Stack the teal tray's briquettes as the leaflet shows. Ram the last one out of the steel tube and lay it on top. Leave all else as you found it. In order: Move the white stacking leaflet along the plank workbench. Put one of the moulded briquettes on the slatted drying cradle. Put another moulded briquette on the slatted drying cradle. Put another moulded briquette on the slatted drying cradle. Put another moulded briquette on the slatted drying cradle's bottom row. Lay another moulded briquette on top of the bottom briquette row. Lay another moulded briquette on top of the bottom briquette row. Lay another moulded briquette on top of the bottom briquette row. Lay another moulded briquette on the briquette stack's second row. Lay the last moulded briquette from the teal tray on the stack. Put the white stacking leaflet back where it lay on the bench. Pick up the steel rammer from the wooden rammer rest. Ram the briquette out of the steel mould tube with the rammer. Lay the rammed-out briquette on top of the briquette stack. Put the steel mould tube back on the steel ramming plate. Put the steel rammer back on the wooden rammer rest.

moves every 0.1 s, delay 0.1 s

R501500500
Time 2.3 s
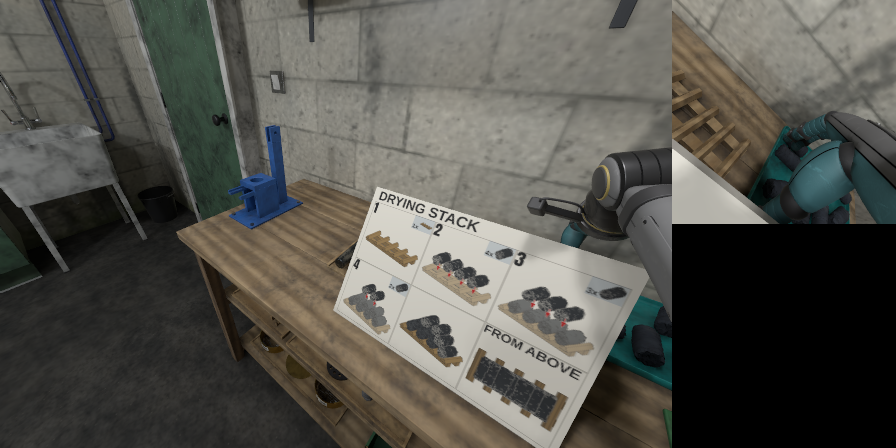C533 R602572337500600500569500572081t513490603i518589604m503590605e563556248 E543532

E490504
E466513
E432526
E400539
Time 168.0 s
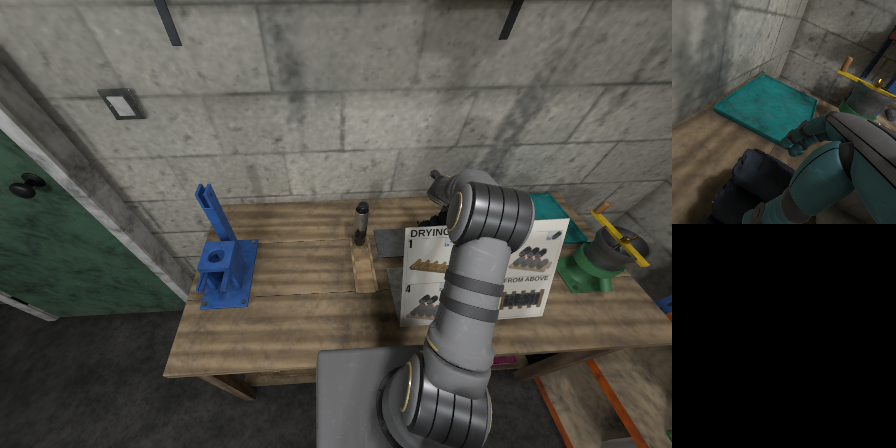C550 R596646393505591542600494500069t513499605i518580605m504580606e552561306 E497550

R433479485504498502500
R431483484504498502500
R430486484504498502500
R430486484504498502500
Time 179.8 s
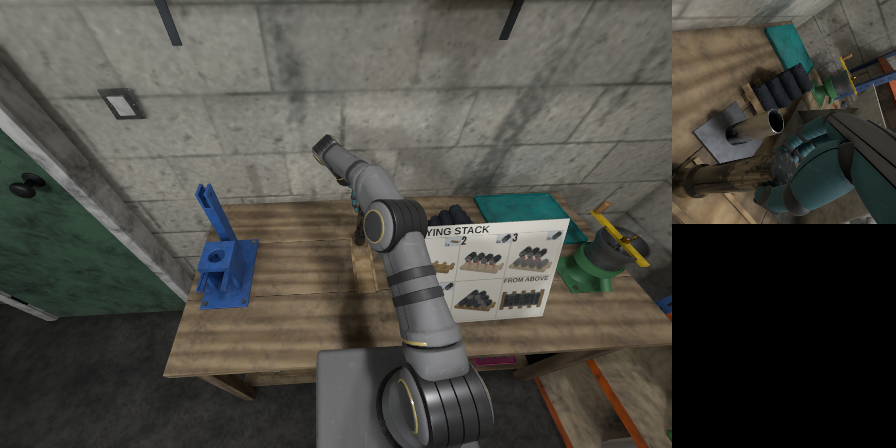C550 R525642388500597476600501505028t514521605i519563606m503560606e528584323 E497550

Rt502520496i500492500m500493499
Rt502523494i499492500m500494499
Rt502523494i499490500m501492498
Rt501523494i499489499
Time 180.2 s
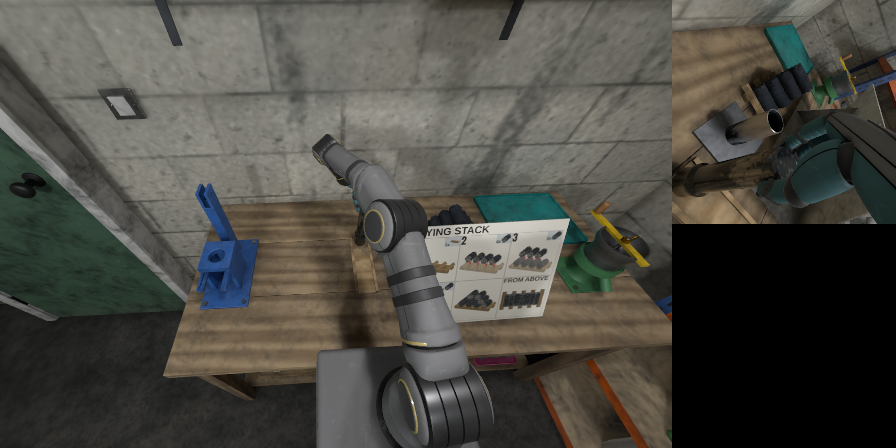C550 R525642388501597476600501505024t514525606i519565608m503558607e528584323 E497550

Rt500521494
Rt499519494
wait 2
Rt497506497m500504500
Rt496505497m500506500
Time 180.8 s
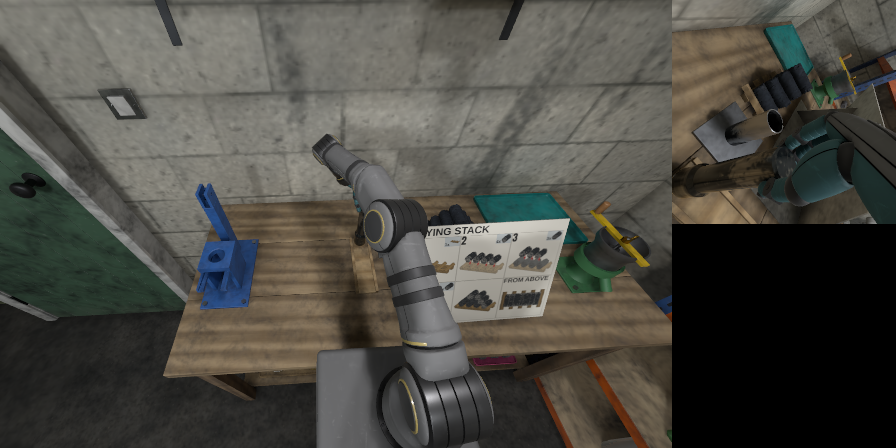C550 R525642388501597476600501505025t513524606i519564608m503558607e528584323 E497550

Rt496504497m500508500
Rt498509497m500505500
Rt500515496m500499500
Rt502522495m500496500
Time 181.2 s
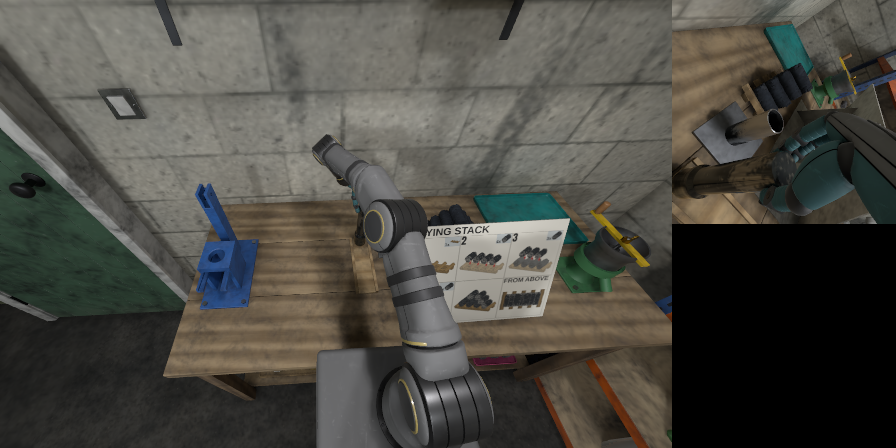C550 R525642388501597476600500505029t509521605i519560608m503564607e528584323 E497550

hold
hold
Rt502516496i499488498m500498500
Ri499487498m500496500
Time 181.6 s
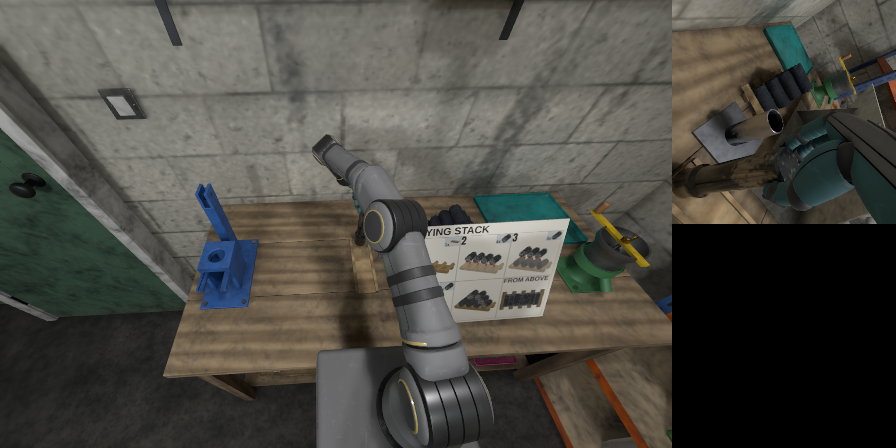C550 R525642388501597476600500505025t509525605i519564608m503560607e528584323 E497550

Rm500495500
Rm500494499
hold
Rm501495498
Rt501508498i499494499m500498499
Rt500501500i500501500m500501500
Rt500499500
Rt500499500i500502500m500502500
Rt500499500i500502500m500503500
Rt500499499i500503499m500504500
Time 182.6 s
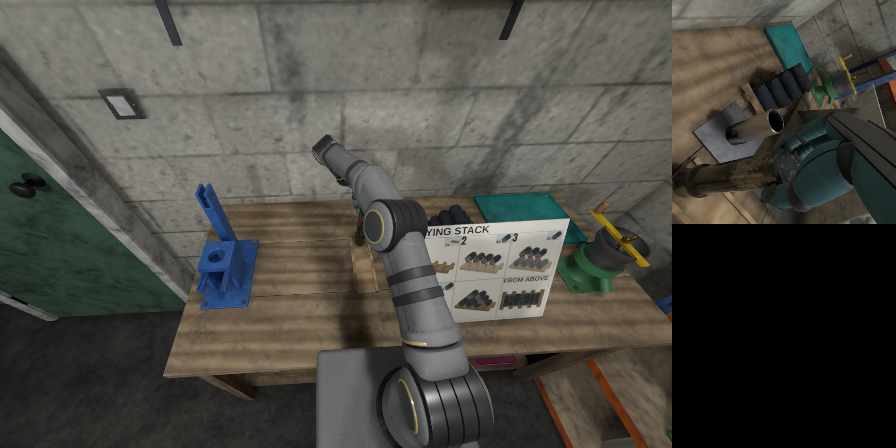C550 R525642388501597476600501505029t508521606i519565608m503561607e528584323 E497550

Rt502493499i499504498m500506499
Rt504491498i499502498
Rt505492499i499499499m500501499
Rt503497500m500499499
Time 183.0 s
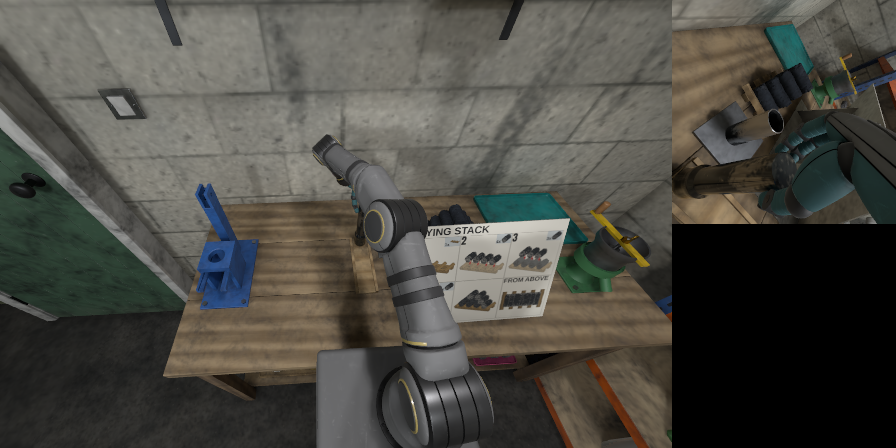C550 R525642388501597476600501505041t511514604i518568606m503566606e528584323 E497550

Rt501501500i500497500
R501500501499500499500
Rt500502500
Ri500499500m500499500
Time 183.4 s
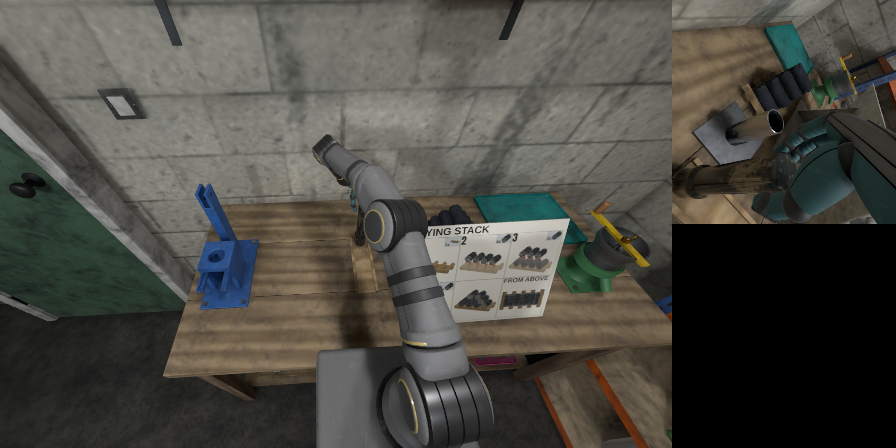C550 R525642388501597476600500505040t513513604i518565606m503565606e528585323 E497550

hold
hold
hold
Rt501506501i500494500m500495500
Rt501510500i500492501m500490500
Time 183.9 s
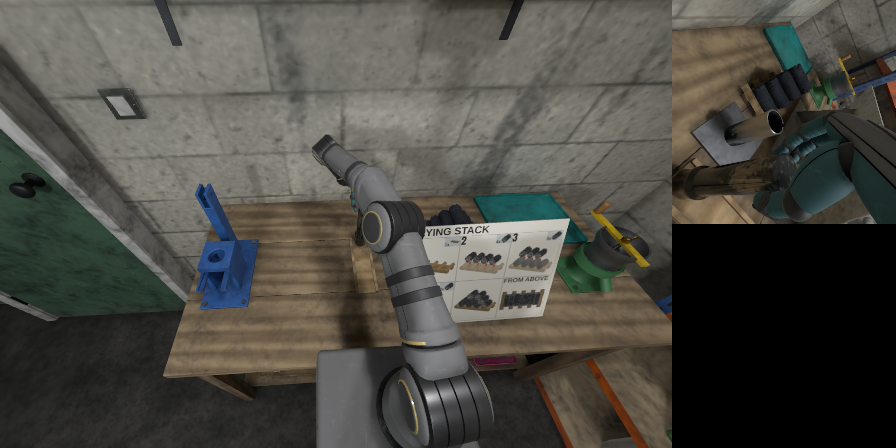C550 R525642388501597475600500505036t513515604i518564606m503563606e527585323 E497550

Ri500492501
Rt501511499i500491500m500493500
Rt501516498i500489499m501494499
Rt502521496i500488498m501493498
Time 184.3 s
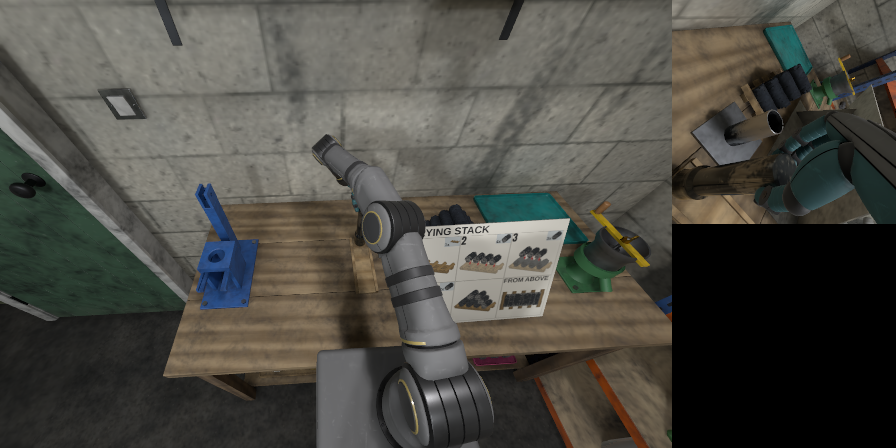C550 R525642388502597476600500505027t513518606i518559607m503556606e527585323 E497550

R501500500t502524495
Rt502524494
Rt502525494
Rt501524494
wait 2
R502501496498499500500
R502500491497499500500
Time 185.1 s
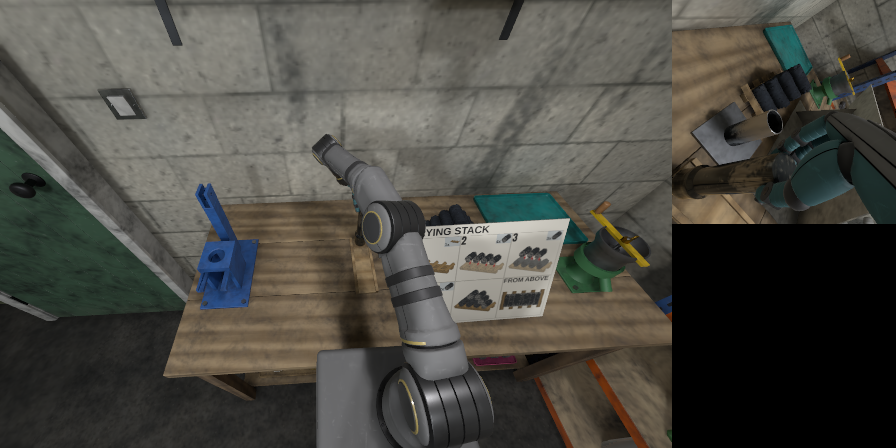C550 R525642388502597475600500505026t513520606i519559608m503557607e528585323 E497550

R502501484494499500500
R502501478491500500500
R502503472488500500500
R503505468486500499500
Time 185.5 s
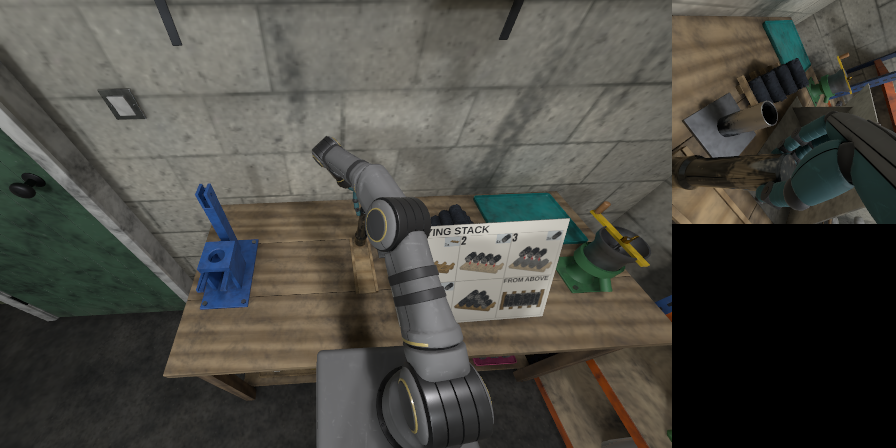C550 R526642382502595468600500505026t513521606i519560608m503557607e529581322 E497550

R503508465484500499500
R503511463483500499500
R503514464484500499500
R503515466486500499500e502494497
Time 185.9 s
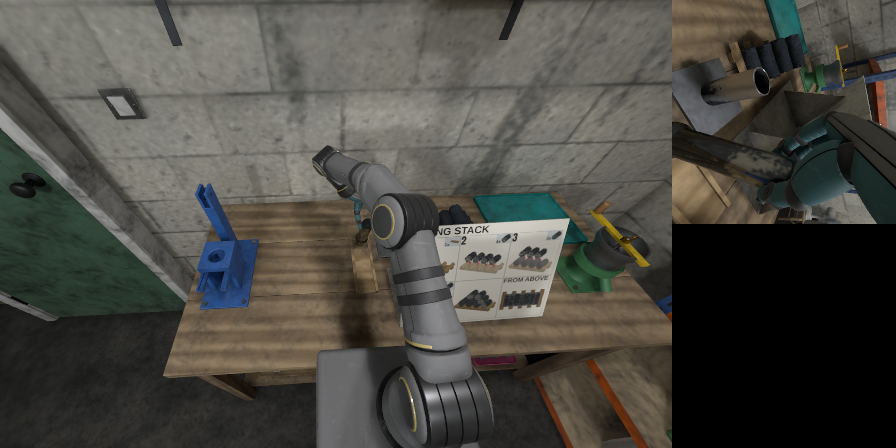C550 R526644370503588452600500506026t512521606i519560608m503558607e531578321 E497550

R503514472489500500500
R502512479492500500500
R502507487495500500500
hold
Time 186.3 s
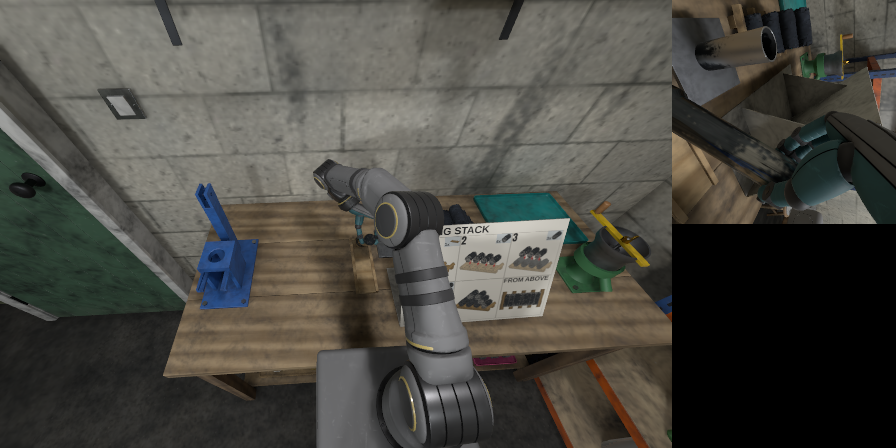C550 R527649362503583444600500506026t512522606i519560608m504559607e532577320 E497550

hold
hold
hold
R501502496503501500500
R501505490507501500500
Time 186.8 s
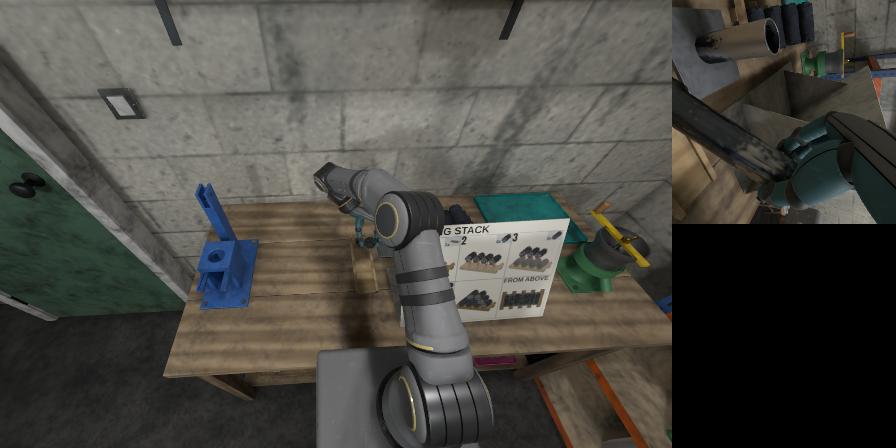C550 R527649361503583444600500505025t512522606i519560608m504559607e532576320 E497550

R501511481514501501500
R502516475520500501500
R502520471523500501500
R503523470525500502500
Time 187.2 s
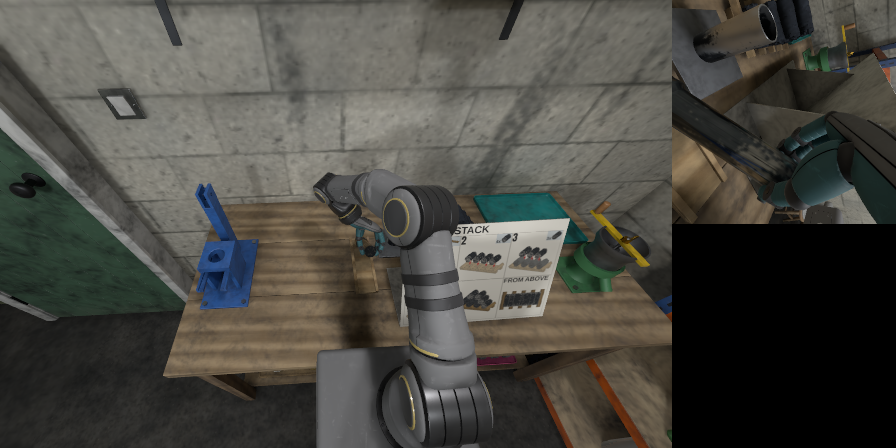C550 R527654355502592460600500505025t512522606i519560608m504559607e534567314 E497550

R502526472525500502500
R502528474525500502500
R502530476525500502500
R502531479525500502500
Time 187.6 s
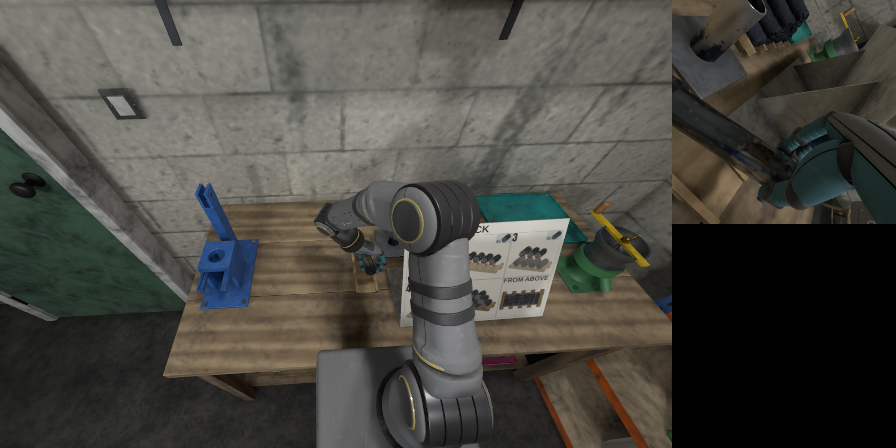C550 R527664347501599487600500505025t512522606i519560608m504559607e533560306 E497550

R502531483525500502500
R501530488523500502500
R501526496520500502500
R500522504516501502500
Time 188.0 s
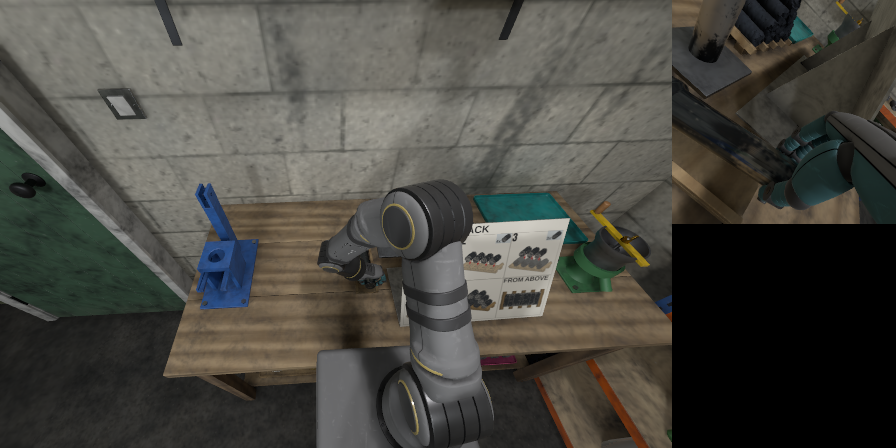C550 R527674343499599514600500505026t511522606i519560608m504559608e529560306 E497550

R500517510513500501500
R500514512510500500500
R500511511509500500500
R500510507508500501500
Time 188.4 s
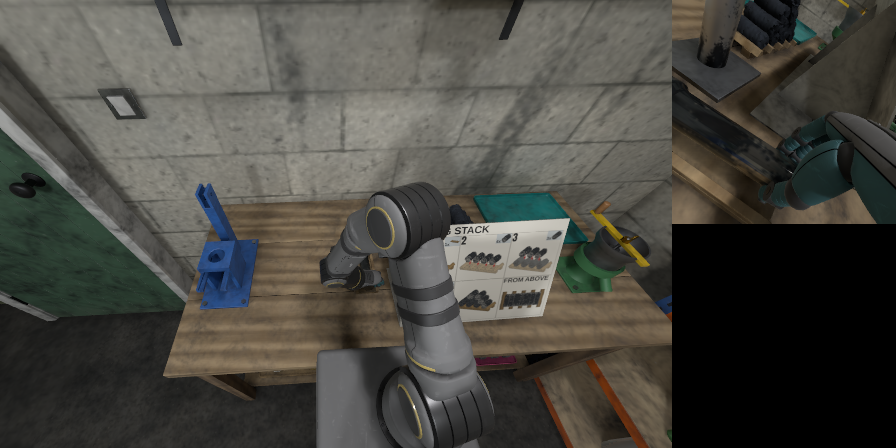C550 R527680346499596527600500505026t511522606i519560608m504559608e525564309 E497550

R500506503506500501500
hold
Rt501503498
Rt501503497
